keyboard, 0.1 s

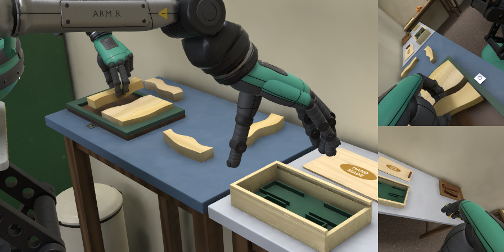R 84 369 719, 0 100 0, 96 0 28, 96, tips 15 -12 123, 21 106 124, 4 106 125, -13 107 122, -28 104 102. L -233 574 1522, 7 100 4, -56 1 83, 26, tips 15 -25 124, 23 -67 125, 7 -67 125, -10 -42 56, -22 -41 51. Base. Camera 638, -3 41 91, 100 8 0

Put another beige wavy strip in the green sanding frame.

L> a1 f5 x15
